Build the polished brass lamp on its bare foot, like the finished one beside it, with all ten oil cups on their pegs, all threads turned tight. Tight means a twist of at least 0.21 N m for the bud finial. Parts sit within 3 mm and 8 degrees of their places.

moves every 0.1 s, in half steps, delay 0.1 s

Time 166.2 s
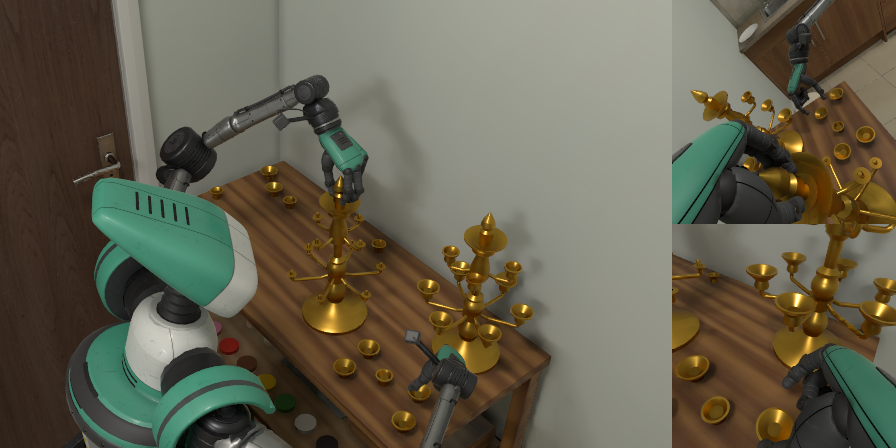C537 R554814541460587530558498582038t515511625i515583625m506544574r490540566l479539560e524778430 L510749605499600501437499577021t517472624i524436625m506436625r490460559l479460553e427747637

L502500498498572500500i500499500m500499500
Lt499501500i500499500m500498500l501500501
Lt499501500i500498500m500497500
Lt499502500i500498500m500497500
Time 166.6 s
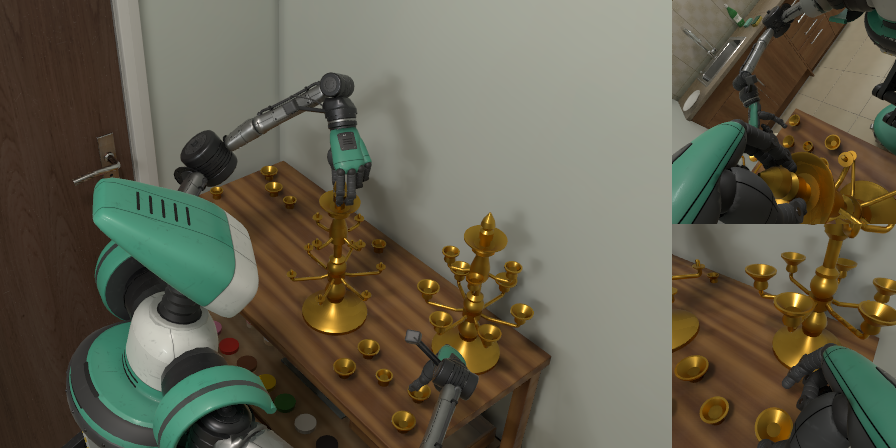C537 R555814541460587530558498582038t515511625i515583625m506544574r490540566l479539560e524778430 L510749605500600500473500596025t517475624i524435625m506434625r490460560l479460555e439747633

L500500500500502500500
L502500500500504500500t499500500i500499500m500498500r500500501l500500501
L500498500500500500500i500499500r500500502l500500502
L498498500500460500500i500498500l500501502
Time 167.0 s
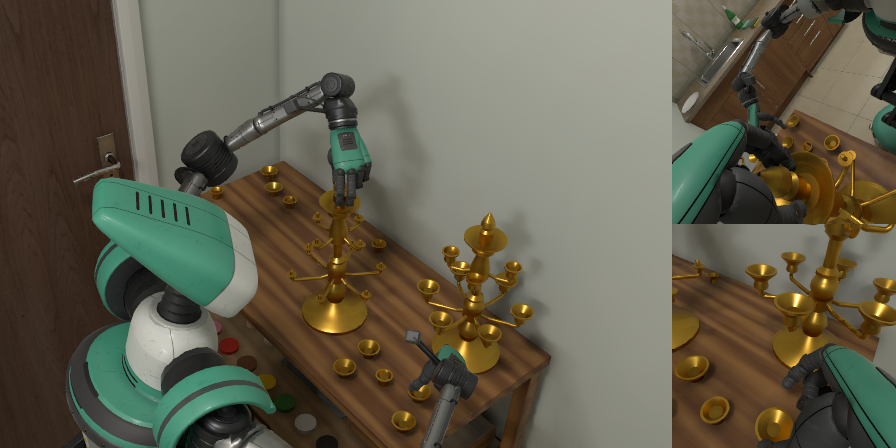C537 R555814541460587530558498582038t515511625i515583625m506544574r490540566l479539560e524778430 L510749605500600500475500597029t516476624i524433625m506431625r491460561l479460555e439747633

L498498500500414500500t499500500r500500502l500501502e428500522
L496498502500388500500r500500502l500500502
L496496500500382500500r500500502
L498498498500382498500r500500502l500500502e437488505
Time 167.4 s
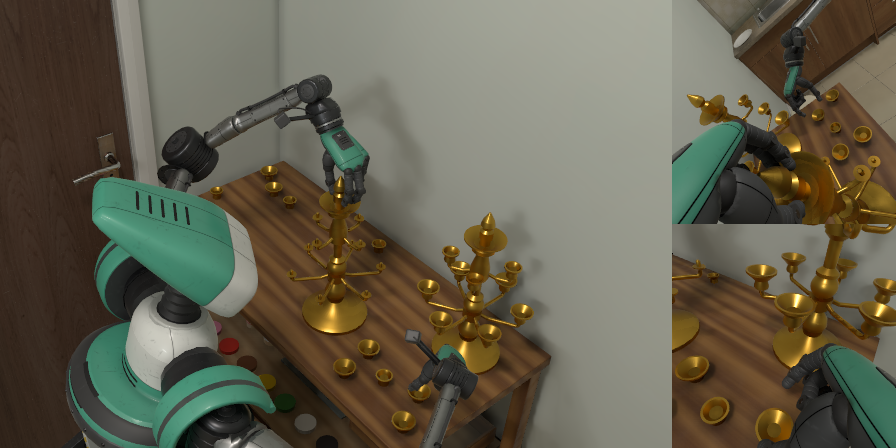C537 R554814541460587530558498582038t515511625i515583625m506544574r490540566l479539560e524778430 L510749606499600500425499566030t515476624i524431625m506431625r491460564l479461558e428747636

L500500498500382498500
L498500500500384498500
L498498500498384498500t500497500i499503500m500503500r499500501e499460484
L498498498498382500500t500495500i499505500m500505500
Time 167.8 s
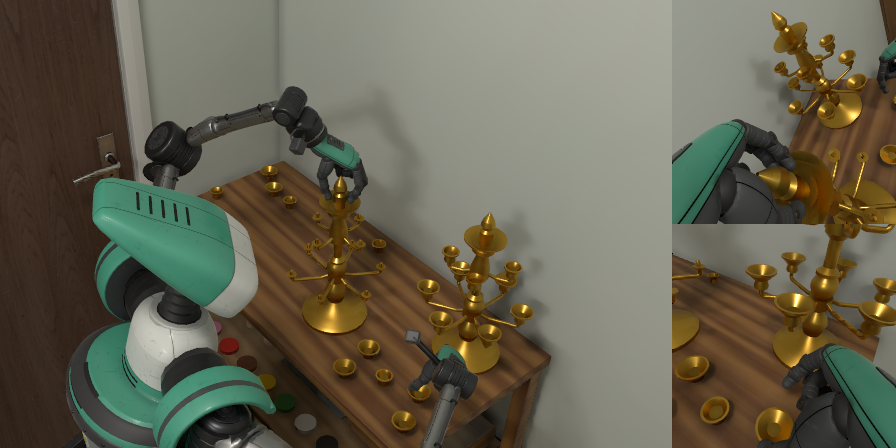C537 R554814541460587530558498582038t515511625i515583625m506544574r490540566l479539560e524778430 L510749606499600500401499489030t515476624i524431625m506431625r491460565l479461559e419744637

L500498498500390500500t500495500i500505500m500505500
L500500498502430500500t500493498i500503499m500503498r500499500
L500498500502482500500t502485496i499506498m500507497r500499497l501500498
L498500502500542502500t503480493i498508497m499509496r500500497e481516511
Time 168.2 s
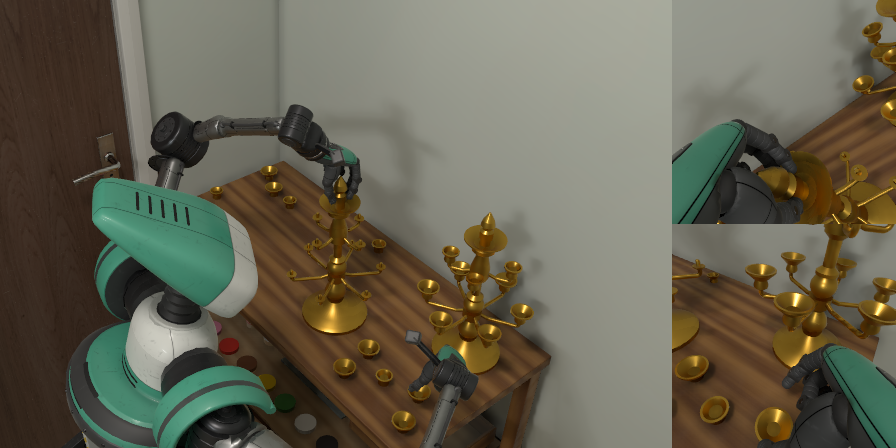C537 R555814541460587530558498582038t515511625i515583625m506544574r490540566l479539560e524778430 L510749605500600500425500434022t514472624i524435625m506434625r490460566l478461560e424735632

L500498502500588502500r500500497l501499497
L500498502500610500500t502480494i499509498m500510497r500500497
L502498502500614498500t500480494l501500497e482544521
L502498500500616498500i499510497r500500497l500500498
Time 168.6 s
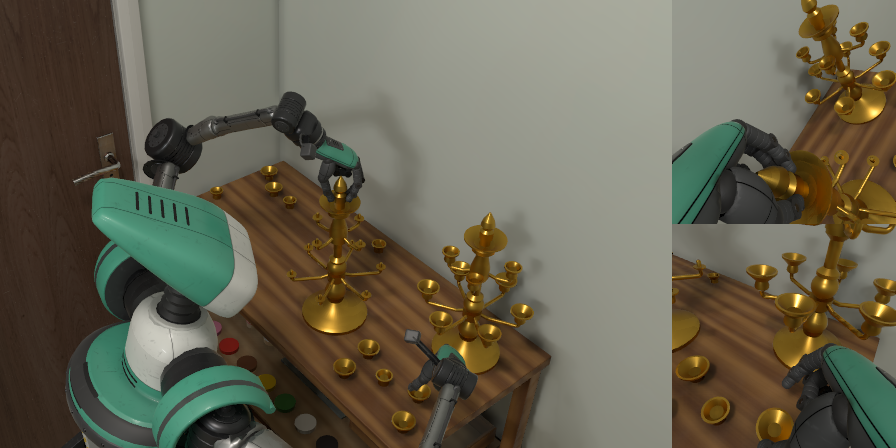C537 R554814541460587530558498582038t515511625i515583625m506544574r490540566l479539560e524778430 L509749606499600500401499487020t517471624i524435625m506436625r490460562l479460556e420741635

L502498500500616500500t499482494i499509497m500508496l500500498
L504498500498616500500t499485495i499507498m500507497r500499497l500500498e544512500
L504498500498616500500t499489497i499504499m500504498
L502498498500616500500t499496499i499501500m500501500r500500501l500500501
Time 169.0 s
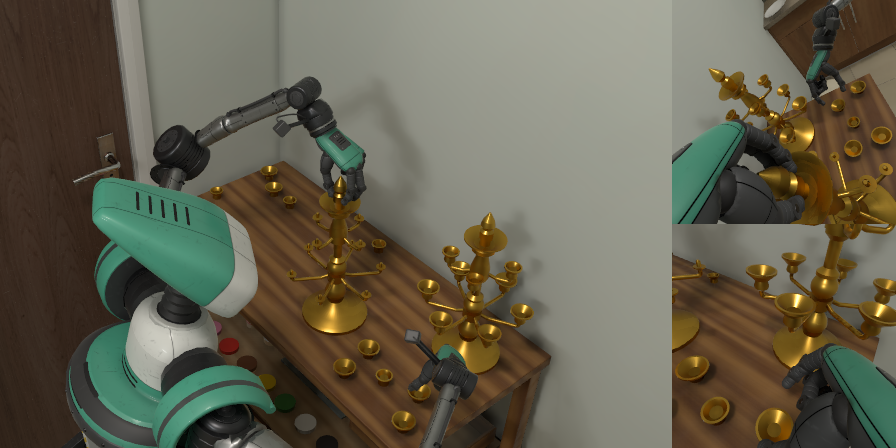C537 R554814541460587530558498582038t515511625i515583625m506544574r490540566l479539560e524778430 L510749606499600501422499563020t517472624i524436625m506436625r490459558l479460553e424747637

L502500498500608500500t499500500i500499500m500499500
L504500498498570500500t500501500i500499500m500499500
L502500498498520500500t500501500i500498500m500498500
L498498498500458500500t500501500i500498500m500497500e463496511
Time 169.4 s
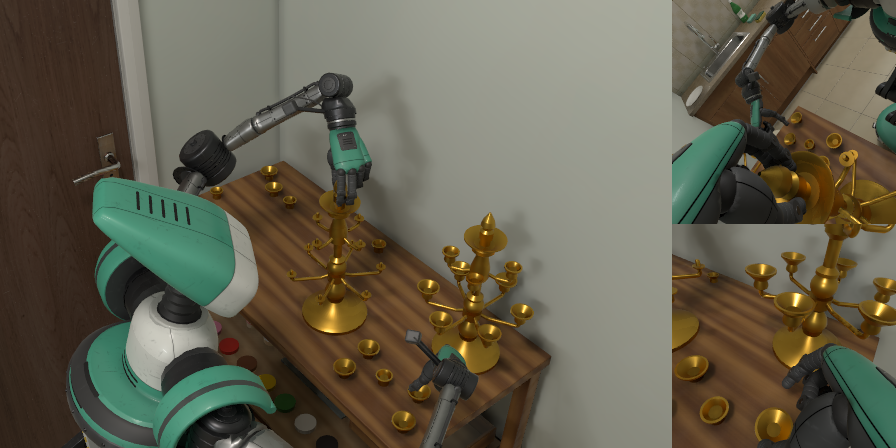C537 R555814541460587530558498582038t515511625i515583625m506544574r490540566l479539560e524778430 L510749606500600500472500596025t517474625i524434625m506434625r490460560l478460555e438747634

L496498500500412500500t499501500i500498500
L496498500500390500500
L498500500498386500500m500499500e425496512
L500498498498386498500r500500502l500500502
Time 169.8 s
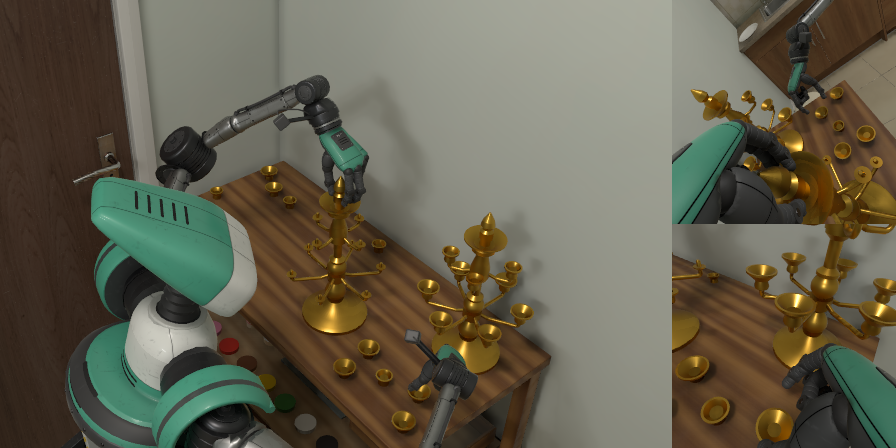C537 R554814541460587530558498582038t515511625i515583625m506544574r490540566l479539560e524778430 L510749606499600501422499563028t517475625i524432625m506432625r490460560l478460555e427747637

L498498498500386498500t499500500r500501503
L498498498500386500500i500499500r500501503
L498498498498386500500t499496500i500503500m500503500r500500504l501500504e501458482
L500498498500386500500t499495500i500505500m500505500
